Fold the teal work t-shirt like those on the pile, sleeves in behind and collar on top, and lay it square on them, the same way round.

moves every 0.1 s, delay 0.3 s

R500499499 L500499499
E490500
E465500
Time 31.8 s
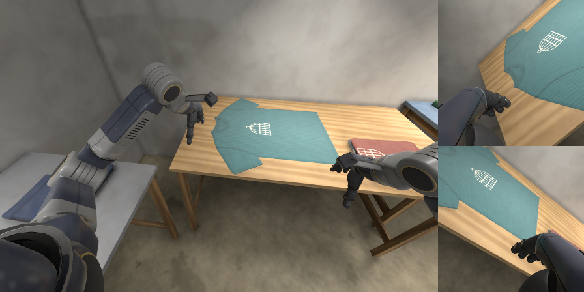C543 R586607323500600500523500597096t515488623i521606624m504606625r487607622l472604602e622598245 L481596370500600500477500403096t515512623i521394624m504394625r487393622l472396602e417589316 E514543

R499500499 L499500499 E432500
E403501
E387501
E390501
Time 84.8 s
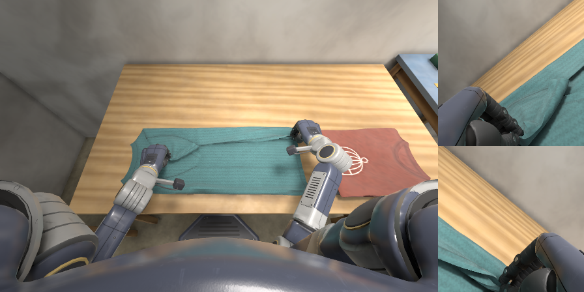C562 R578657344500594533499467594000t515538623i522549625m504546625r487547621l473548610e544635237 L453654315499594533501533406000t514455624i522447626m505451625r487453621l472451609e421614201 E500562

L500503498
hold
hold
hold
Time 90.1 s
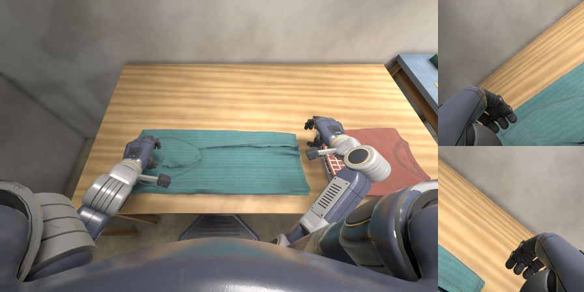C562 R582635333500595531499469595041t515519624i521575625m504575625r488576622l472578609e547635240 L448635313500596527501527404042t515482625i521425626m504425626r487425622l472423609e411612207 E500562

hold
hold
B499499500
B495493500
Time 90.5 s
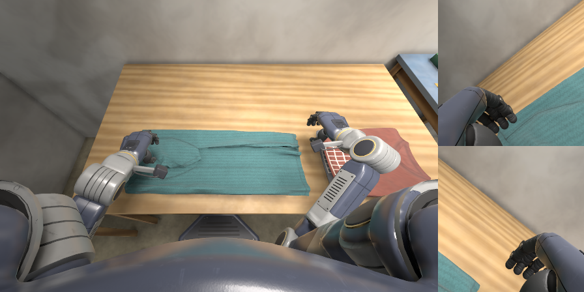C562 R583633334500596529499471596041t515519624i521575625m504575625r488576622l472578609e550636242 L448633314500597525501525403042t515482625i521425626m504425626r487425622l472423609e411615210 E500562

B488481500
B481469500
B475459500
B471454500
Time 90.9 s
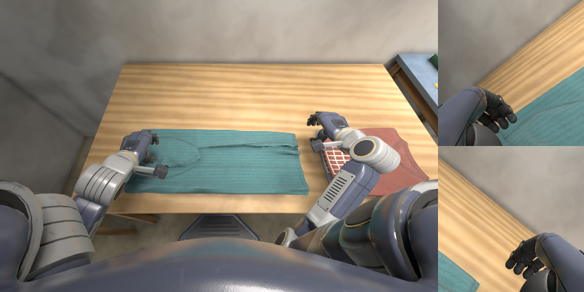C562 R584633333500596529499471596041t515519624i521575625m504575625r488576622l472578609e553636241 L448634313501597525501525403042t515482625i521425626m504425626r487425622l472423609e413615209 E500562

B471454501
B474459501
R497499501 B479468500
B487480500
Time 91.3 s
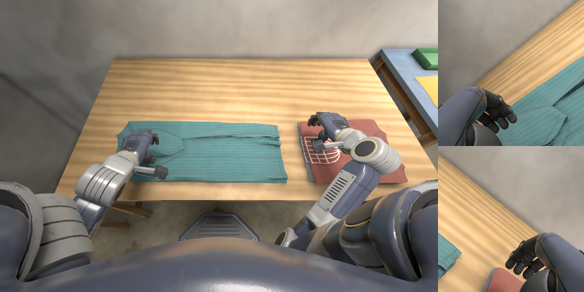C562 R583633334499596530500470596041t515519624i521575625m504575625r488576622l472578609e549636243 L447633314500597525501525403042t515482625i521425626m504425626r487425622l472423609e410615211 E500562

B495492500
hold
hold
hold
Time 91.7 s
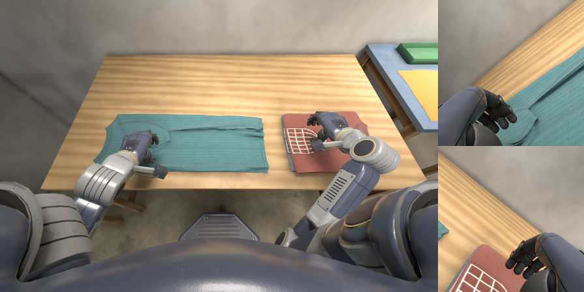C562 R582633334499595530500470595041t515519624i521575625m504575625r488576622l472578609e549636243 L447633314500597526501526403042t515482625i521425626m504425626r487425622l472423609e410615211 E500562

hold
hold
hold
L502502499500500499500
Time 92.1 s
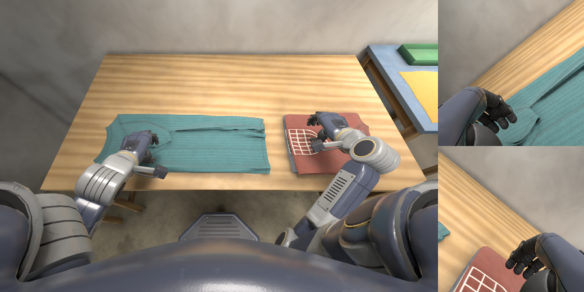C562 R583633334500596529499471596041t515519624i521575625m504575625r488576622l472578609e551636242 L448633314500597525501525403042t515482625i521425626m504425626r487425622l472423609e412615210 E500562

L506504499499500497500e505504500
L511506499498501495500e511507502
L518507499497501493500e513510503
L524509499497502490500e517510504
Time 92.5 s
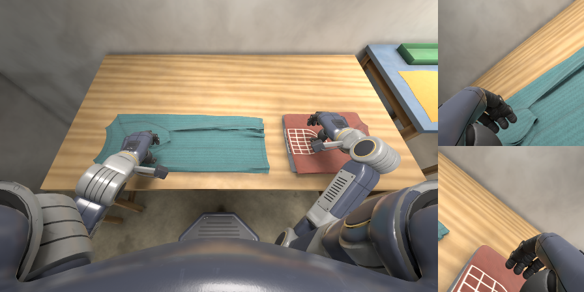C562 R583633334500596530499470596041t515519624i521575625m504575625r488576622l472578609e551636242 L449634314502597525501525403042t515482625i521425626m504425626r487425622l472423609e412616210 E500562

L529509500496503488500e519513505
L533506502497503487500e522515508
L539504504497504486500e525516510
L545500506498506485500e527516514
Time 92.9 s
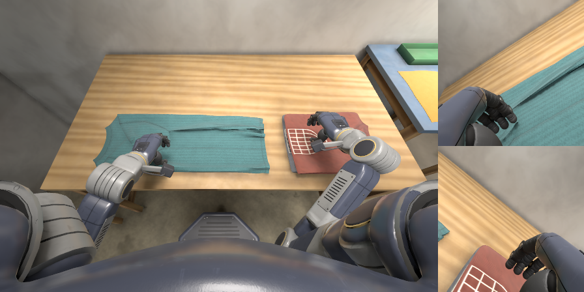C562 R583633334500596530499470596041t515519624i521575625m504575625r488576622l472578609e550636242 L459638314517597519501519402042t515482625i521425626m504425626r487425622l472423609e419621212 E500562

L548494508499507484500e528516517
L551489511500508484500e529517521
L553482513502509484500e530516526
L552475515504511484500e528514531
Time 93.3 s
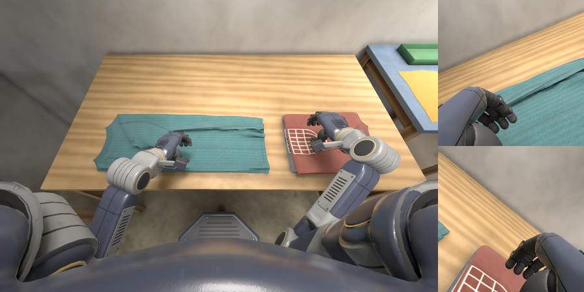C562 R583633334500596530499470596041t515519624i521575625m504575625r488576622l472578609e550636242 L480638317540591514497516401042t515482625i521425626m504425626r487425622l472423609e431628218 E500562

L550469516505512486500e525512536
L548465516507512488500e522509540
L544462516509513490500
L539461516510514492500
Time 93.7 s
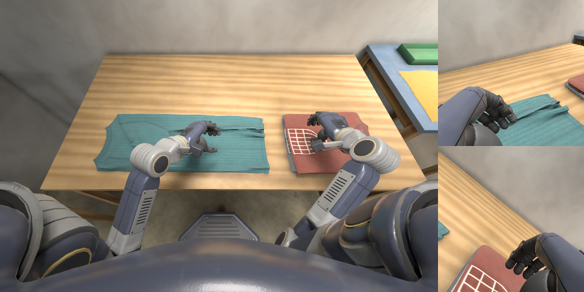C562 R583633334500596529499471596041t515519624i521575625m504575625r488576622l472578609e550636242 L504627324561579510486523404042t515482625i521425626m504425626r487425622l472423609e443635232 E500562

L535462514511514495500e506498549
L529466513512514499500e497494551
L520473513512513502500e492491550
L515479511511512505500e488487548
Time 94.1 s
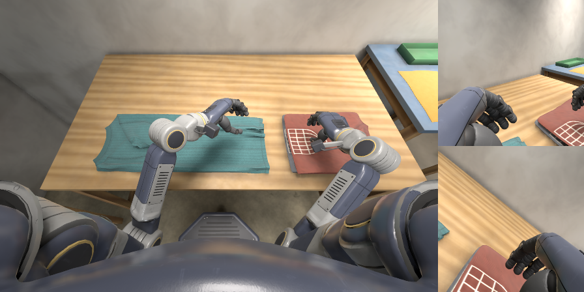C562 R583633334500596530499470596041t515519624i521575625m504575625r488576622l472578609e550636242 L523610331571570506469539413042t515482625i521425626m504425626r487425622l472423609e449636253 E500562

R499499499 L509486512511510508500e482483546
L503494513510509510500e478480542
L497502514508508512500e474477538
L490508515506507514500e471474534
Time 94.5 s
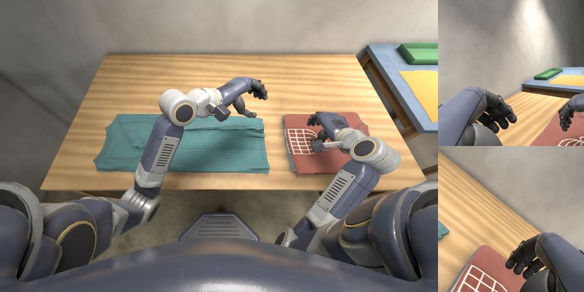C562 R583633333500596530499470596041t515519624i521575625m504575625r488576622l472578609e550636242 L530601337566575506450549429042t515482625i521425626m504425626r487425622l472423609e444630275 E500562

L484513517505505515500e469473529
L478517518504503515500e468472523
L473519518502502516500e469471518
L470520517501501515500e471472514
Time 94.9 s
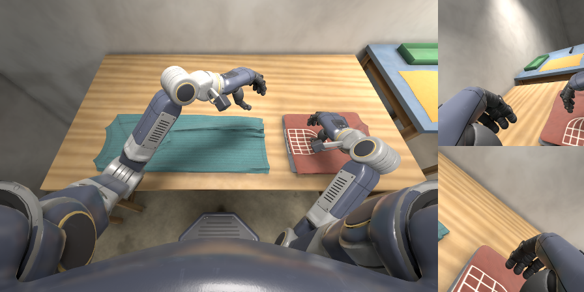C562 R583633333499596530499470596041t515519624i521575625m504575625r488576622l472578609e550636242 L525605344549587507433543440042t515482625i521425626m504425626r487425622l472423609e431619290 E500562

L468520516500500514500e472474510
L467519515499499513500e475475507
L467517513499498512500e478477505
L470514510499498510500e481480503
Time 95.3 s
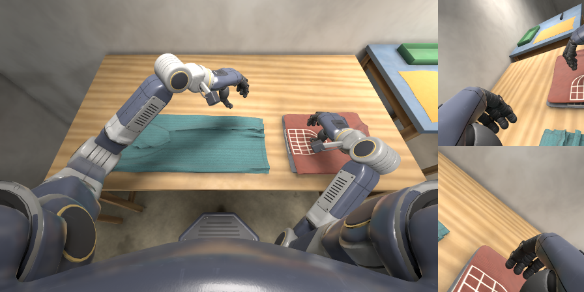C562 R583633333499596530499470596041t515519624i521575625m504575625r488576622l472578609e550636242 L512614352528596508424528441042t515482625i521425626m504425626r487425622l472423609e418607296 E500562

L474511508499498509500e485484501
L479508506499498507500e489487501
L485506503499499504500e492491500
L491503501500499502500
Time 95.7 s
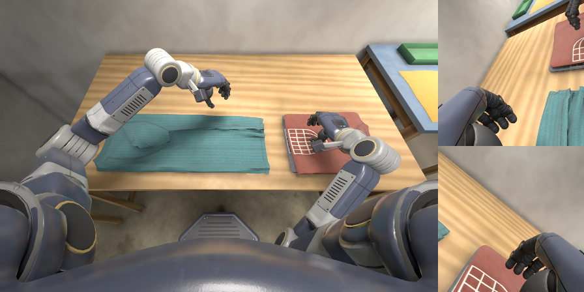C562 R583633333500596530499470596041t515519624i521575625m504575625r488576622l472578609e550636242 L498621357512599507422514439042t515482625i521425626m504425626r487425622l472423609e409598297 E500562

hold
L500499499500500501500
hold
hold
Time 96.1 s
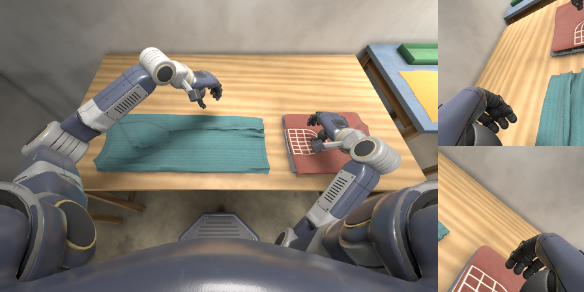C562 R583633333500596530499470596041t515519624i521575625m504575625r488576622l472578609e550636242 L493623359508599506423510437042t515482625i521425626m504425626r487425622l472423609e407596297 E500562

hold
R499497501501499500500
R496492505503497499500
R491486511505494498500
R486480516506491497500
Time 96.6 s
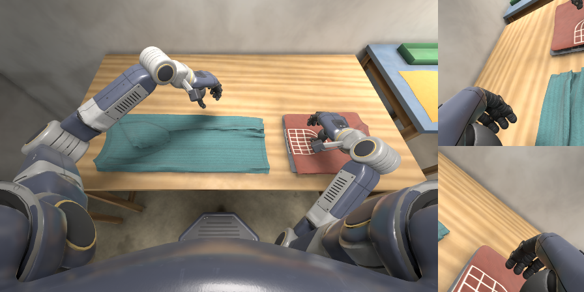C562 R583633333499595530499470595041t515519624i521575625m504575625r488576622l472578609e550636242 L493623359508600506423510437042t515482625i521425626m504425626r487425622l472423609e407595297 E500562

R482474520508487496500
R476470521510484496500e528498513
R471468520510482495500e533496513
R466470516509480493500e536494514
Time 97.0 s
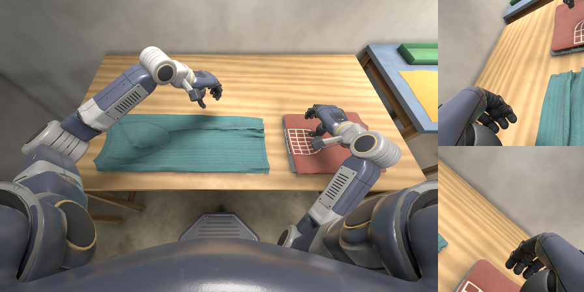C562 R578626340499593537487463592041t515519624i521575625m504575625r488576622l472578609e557636246 L493623359508600506423510437042t515482625i521425626m504425626r487425622l472423609e407595297 E500562

R461473512509477492500e540491514
R459479505507476491500e543488513
R458487498504475491500e545483512
R460496491500475491500e546479510
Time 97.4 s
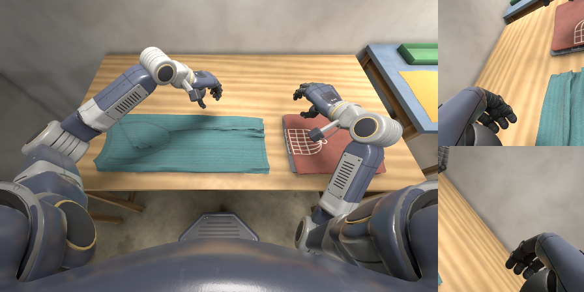C562 R564612349495587549458454578041t515519624i521575625m504576625r488576622l472578609e573633252 L493623359507600506423510437042t515482625i521425626m504425626r487425622l472423609e407595297 E500562

R465507484497476490500e545475507
R471517478494477490500e544472504
R479524473491480491500e542469502
R487529469489482491500e539467499
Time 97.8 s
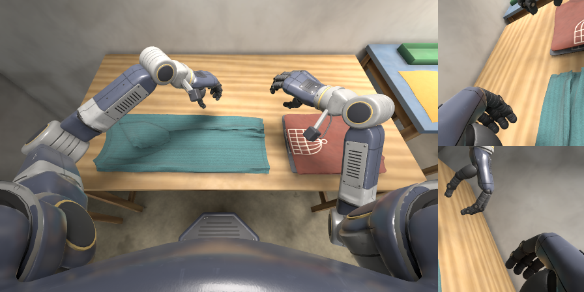C562 R546609347489587549426460554041t515519624i521575625m504576625r488576622l472578609e593624257 L493623358508600506423510438042t515482625i521425626m504425626r487425622l472423609e407595297 E500562

R495531467487485492500e535465498
R502531466485488493500e530466497
R507529466485491493500e525468496
R509526469487493494500e520470496
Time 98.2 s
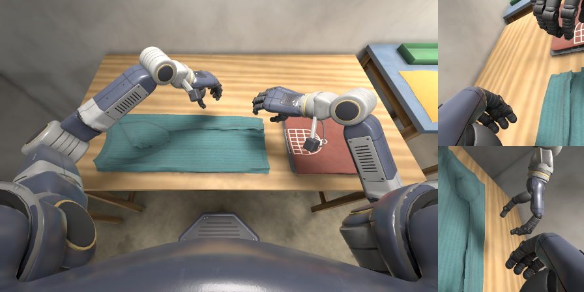C562 R538620334490594532408479533041t515519624i521575625m504576625r488576622l472578609e610610256 L493623358508600506423510437042t515482625i521425626m504425626r487425622l472423609e407595297 E500562

R510521472488495496500e516474496
R510516477489497497500e512479497 L500500499
R508512483492498497500e508484499
R505507489495499498500e505490500
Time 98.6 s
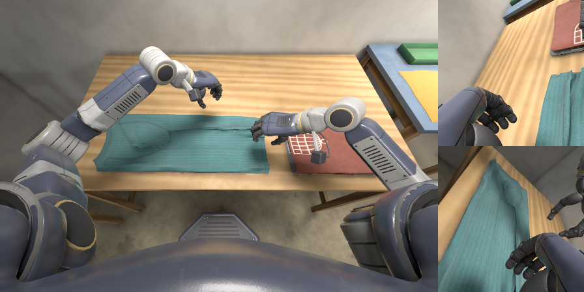C562 R541633319497599511403494524041t515519624i521575625m504576625r488576622l472578609e620597254 L493623359508600506423510438042t515482625i521425626m504425626r487425622l472423609e407595297 E500562

R502502494
hold
hold
hold
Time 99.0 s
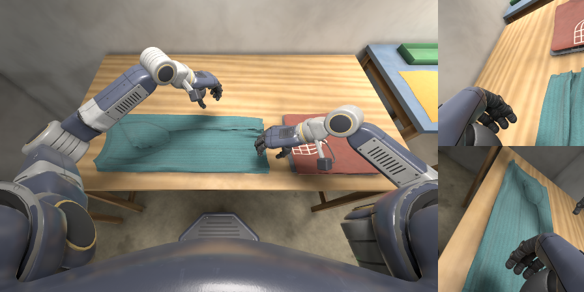C562 R545638313500600500402500521041t515519624i521575625m504576625r488576622l472578609e622592253 L493623359507600506423510438042t515482625i521425626m504425626r487425622l472423609e407595297 E500562

hold
hold
R498500500
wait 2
Rt500501500r500499500l500499500 Lt500498500i500502500m500502500r500501500l500502500
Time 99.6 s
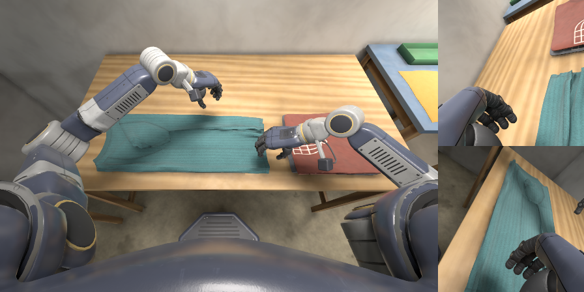C562 R544638313500600500402500521041t515519624i521575625m504576625r488576622l472578609e622592253 L493623359507600506423510438042t515482625i521425626m504425626r487425622l472423609e407595297 E500562

Rt500505500i500496500m500496500r500495500l500495500 L503500499500502500500t500494500i500506500m500506500r500505500l500506500
Rr500495500 L507500500500503500500i500506500
R499501499t500504500i500495500m500496500r500495500l500495500 L513501501499505501500t500498500i500502500m500501500r500505500l500504500
R499502499500499500500t499500500i500499500m500499500 L519503501499507502500t500493499i500505499m500502499
R499503499t500507499i500497500m500499500 L526506502499510502500t500498500i500501500m500501500
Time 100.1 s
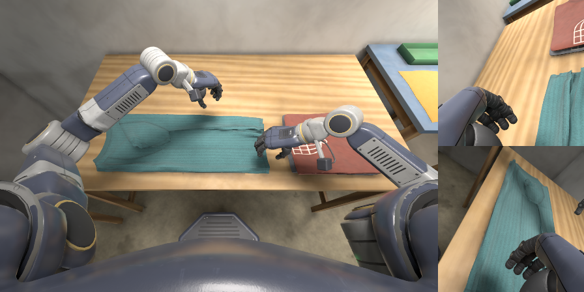C562 R544638313500600500402500521036t515522624i521573625m504573625r488573622l472574609e622592253 L494623359507600506421509439034t515478625i521429626m504429626r487428622l472427609e408595298 E500562

R499504499500499500500t500502500m500497500 L530508502499511502500t500496499i500503499m500502499
R499506499t500506499i500497500m500498500 L532510503499511502500t500502500i500499500m500501500e527493518
R498507498500499500500t501513496i500492498m500496499 L532512503499512502500e529493517
R498507498t500498500i501500500m500499500 L531514502500511502500e531497514
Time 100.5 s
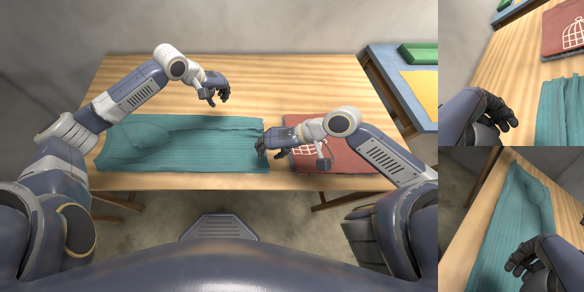C562 R544639313500600500402500520028t515527624i521570625m504571625r488569622l472571609e622593253 L504625360505600503414506449027t515473624i521432625m504431625r487431622l472429609e417593305 E500562

R499508499501499499500i500502501 L531516501500510502500e531498511
R499509499i500504501m500501501 L530517501500509501500
R498509499500499500500 L528518502500508501500
R498510499 L527519502500507501500
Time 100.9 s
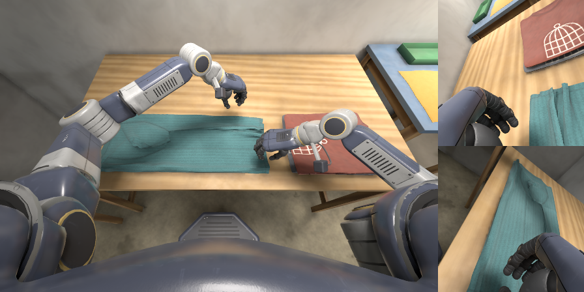C562 R543643312500600500402500519020t516531623i521566625m504568625r488569622l472571609e621594253 L518632361502600501406502465028t515475624i521432625m504432625r487431622l472429609e430591312 E500562

R498511499500499500500 L527521501500506500500
R498511499500499500500 L524523500500505500500
R498511499 L521524500501504500500
R498511499500499500500 L516522500501503499500
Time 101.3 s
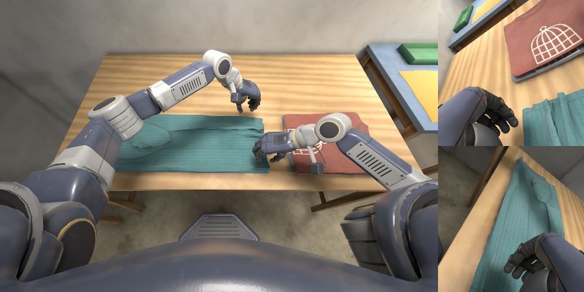C562 R543647312500600500402500518027t515526624i521568625m504568625r488569622l472571609e620596253 L531640363500600500403500477028t515475624i521432625m504432625r487431622l472429609e444592314 E500562

R498509499 L512519499
R498506499 L507513499
R499504499 L504508499
L502504499500501500500
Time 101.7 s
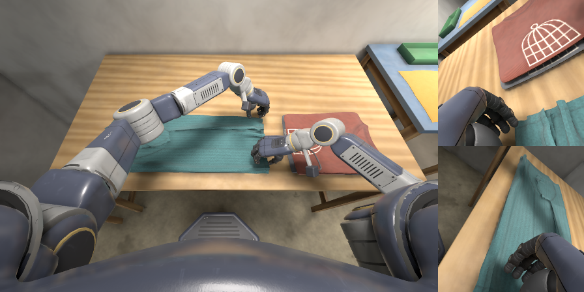C562 R542653312500600500401500516027t515526624i521568625m504568625r488569622l472571609e618598253 L540651363500600500402500482028t515475624i521432625m504432625r487431622l472429609e454594312 E500562

R499500499
hold
L498498499
hold
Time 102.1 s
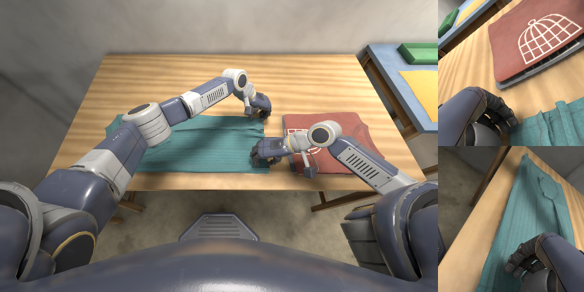C562 R542654312500600500401500516027t515526624i521568625m504568625r488569622l472571609e618599253 L542654363500600500401500483028t515475624i521432625m504432625r487431622l472429609e457595312 E500562

R499500499 L498500499
R498503499 L498503499500499500500
R496507498 L497505498
R495509498 L497506498
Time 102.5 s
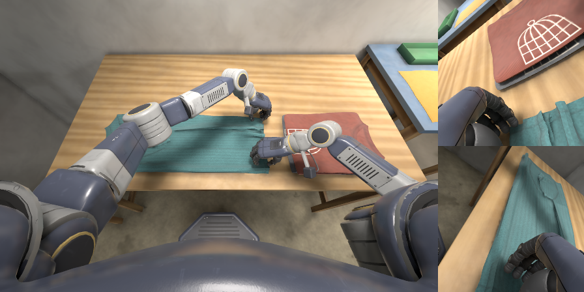C562 R542654312500600500401500516027t515526624i521568625m504568625r488569622l472571609e618599253 L542654363500600500401500483028t515475624i521432625m504432625r487431622l472429609e457595312 E500562

R495509498 L497504498
R497506498 L498502498
R499503499 L499501499
R499502500 L499501499
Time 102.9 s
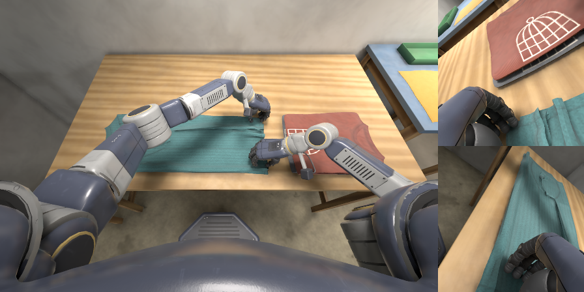C562 R541658312500600500401500516027t515526624i521568625m504568625r488569622l472571609e617601253 L541657363500600500402500482028t515475624i521432625m504432625r487431622l472429609e456596311 E500562

R499502499t500500501 L499501499
R500502499 L499501499
hold
Rt500499500 L499501499
